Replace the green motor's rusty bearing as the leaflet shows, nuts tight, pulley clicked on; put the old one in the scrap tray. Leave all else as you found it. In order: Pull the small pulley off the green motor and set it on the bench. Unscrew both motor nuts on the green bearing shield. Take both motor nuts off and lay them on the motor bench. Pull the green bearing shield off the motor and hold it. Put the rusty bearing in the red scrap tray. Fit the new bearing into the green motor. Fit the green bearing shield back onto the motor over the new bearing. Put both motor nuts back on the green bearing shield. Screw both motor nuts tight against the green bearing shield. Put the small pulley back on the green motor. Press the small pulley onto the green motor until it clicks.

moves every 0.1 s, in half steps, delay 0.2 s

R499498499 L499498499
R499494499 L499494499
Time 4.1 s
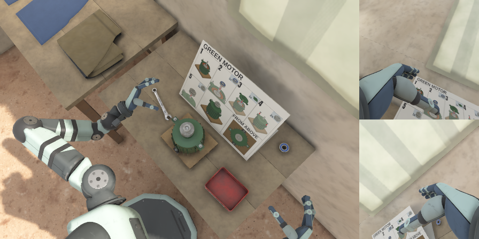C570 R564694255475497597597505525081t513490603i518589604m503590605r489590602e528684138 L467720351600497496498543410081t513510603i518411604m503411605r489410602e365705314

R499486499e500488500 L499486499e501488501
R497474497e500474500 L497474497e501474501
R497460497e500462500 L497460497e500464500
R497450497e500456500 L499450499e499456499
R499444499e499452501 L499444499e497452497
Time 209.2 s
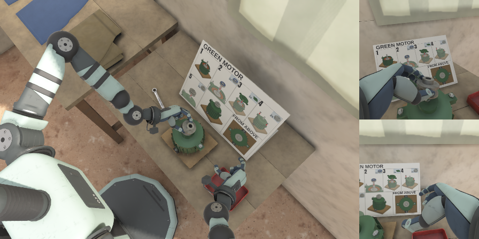C570 R529727289478567571596500529048t512498603i512581604m506536562r492534555e517653192 L494737329559572463437512423028t522485604i522444605m504445605r492464546e407664363

L493504501
hold
hold
hold
L493504498
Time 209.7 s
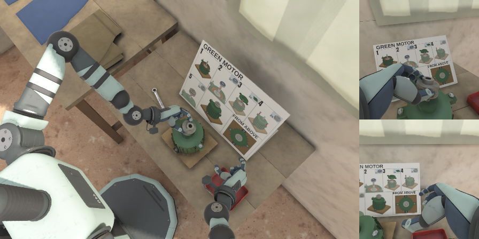C570 R529727289478567571596500529048t512498603i512581604m506536562r492534555e517653192 L494737329559572463437512423028t521485604i522444605m504444606r492464546e406664364

Lt493455479i496520492m500524487
hold
hold
hold
Li495519493m498526486
hold
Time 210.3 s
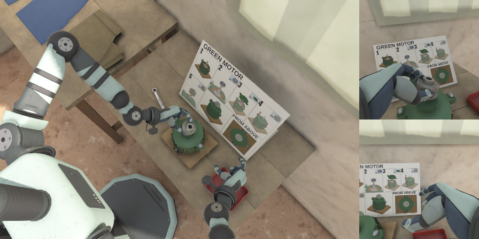C570 R529727289478567571596500529048t512498603i512581604m506536562r492534555e517653192 L494737329560571463438513423029t519485604i523444605m506443606r492464546e407664364

L496506501
L497506500
Lt497456479m498527485
hold
hold
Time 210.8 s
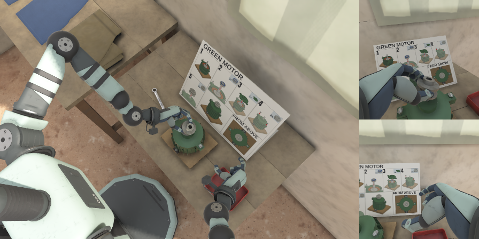C570 R529727289478567571596500529048t512498603i512581604m506536562r492534555e517653192 L494737329560571463438513423029t518485604i523444605m506443606r492464546e407664363

hold
L499506501
Lt498456480i495520492
hold
hold
L498508504
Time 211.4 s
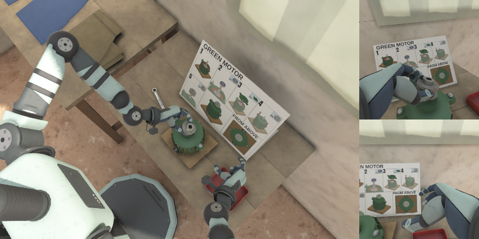C570 R529727289478567571596500529048t512498603i512581604m506536562r492534555e517653192 L494737329560571463438512423029t518485604i522444605m505443606r492464546e407663363

L500508506
hold
Lt499456479
hold
hold
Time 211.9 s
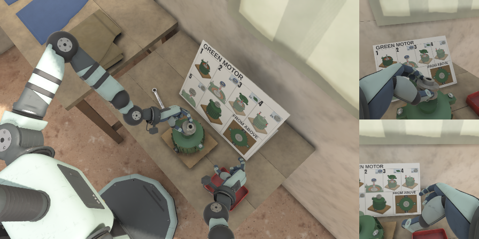C570 R529727289478567571596500529048t512498603i512581604m506536562r492534555e517653192 L494737329559571463437512423029t519485605i521444605m504444606r492464546e407663363

L497506506
L496506507
hold
hold
hold
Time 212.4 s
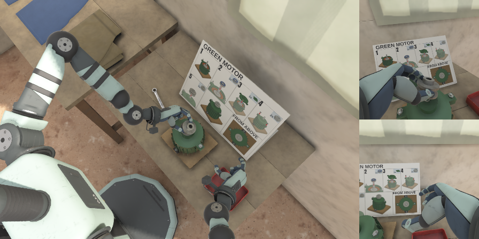C570 R529727289478567571596500529048t512498603i512581604m506536562r492534555e517653192 L494737329559571463437512423028t520485604i521444605m504444606r492464546e406663364

L493506504
L491506503
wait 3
L490506501
L490506498
hold
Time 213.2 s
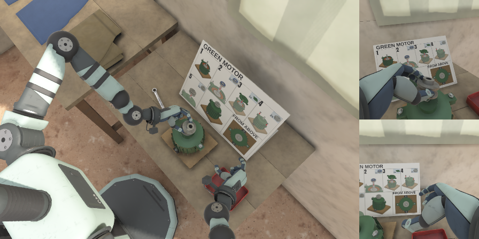C570 R529727289478567571596500529048t512498603i512581604m506536562r492534555e517653192 L494737329560571463437513423028t520485604i521444605m504444606r492464546e406664364

hold
hold
L493506498
L494506497
L496506496
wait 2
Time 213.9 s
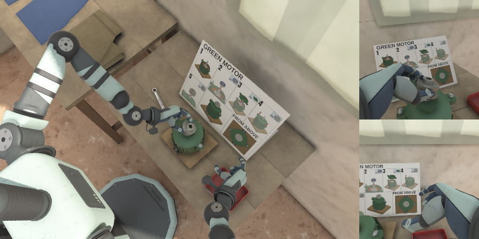C570 R529727289478567571596500529048t512498603i512581604m506536562r492534555e517653192 L494737329560571464438513423028t520485604i521444605m504444606r492464546e407664363

hold
L497506497
L499506499
L500506500
hold
Lt499456480m500526484
hold
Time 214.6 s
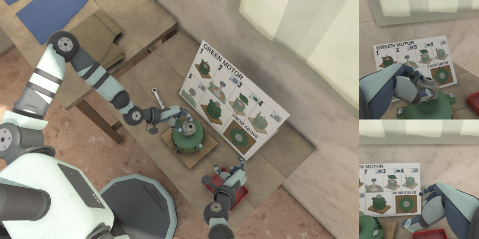C570 R529727289478567571596500529048t512498603i512581604m506536562r492534555e517653192 L494737329560571463438513423028t520485604i521444605m504444606r492464546e407663363

L499506499
L496504498500500500500
L496500498499500499500
L494500500499500493500
L493500498497500486500
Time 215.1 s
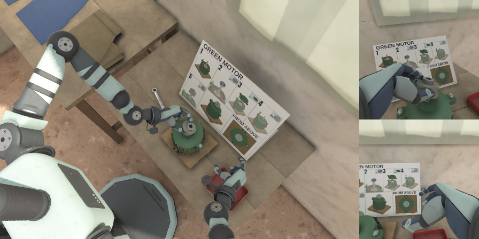C570 R529727289478567571596500529048t512498603i512581604m506536562r492534555e517653192 L494737329560571463437513423028t521485604i521444605m504445606r492464546e407663363

L492502500498500480500
L493502501498500477500
L493502501496498476500
L493500501496498476500
L494502503496500476500
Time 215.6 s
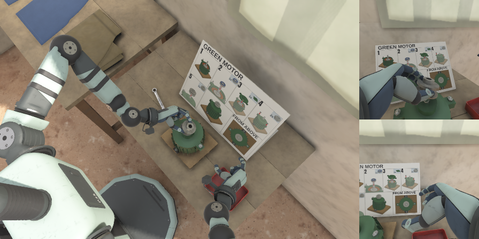C570 R529727289478567571596500529048t512498603i512581604m506536562r492534555e517653192 L493737329568562462439519423028t521485604i521444605m503445606r492464546e405672365

L494502503496500476500
L494502503496498476500
L494502503498498477500t496456480i497519492
L494502503496498479500
L496500504496498482500
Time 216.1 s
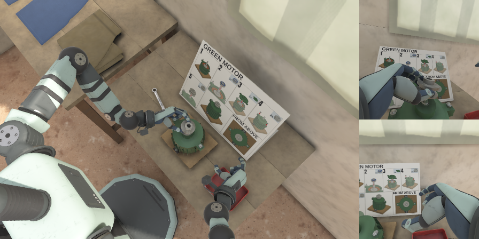C570 R529727289478567571596500529048t512498603i512581604m506536562r492534555e517653192 L493737329580545460444529422028t521485604i520445605m503445605r492464546e404686364

L496500504499500487500
hold
hold
hold
hold
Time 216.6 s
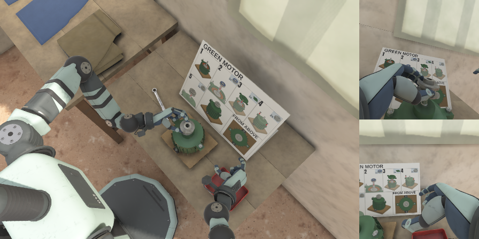C570 R529727289478567571596500529048t512498603i512581604m506536562r492534555e517653192 L492738329585534459449535422028t521486604i520445605m503446605r492464546e404694363

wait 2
L497498503499500496500
L496500501499500490500e490526496
L494500500500500486500
L496500501500500486500e489534491
L496500501500500486500
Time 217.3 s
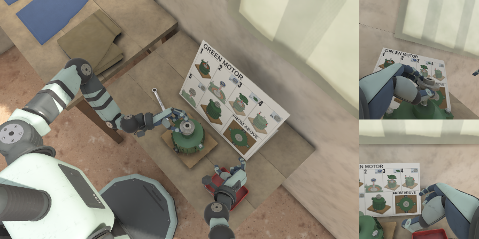C570 R529727289478567571596500529048t512498603i512581604m506536562r492534555e517653192 L492738329586530459450537422028t521485604i520445605m503446605r492464546e404697362

L496502501500500489500e489530491
L496502501499500493500t495456480
L497504500e489516497
L499506501e489514497
L499506501e489512497
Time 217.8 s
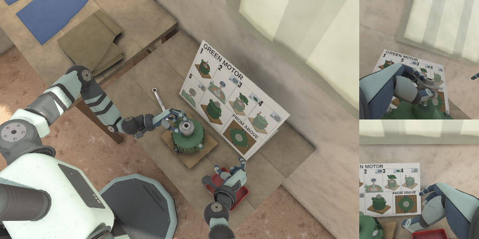C570 R529727289478567571596500529048t512498603i512581604m506536562r492534555e517653192 L491738329589522459453541422028t521485604i520445605m503446605r492464546e401704360

L497510500e492512497
L497512500e493514496
hold
hold
hold
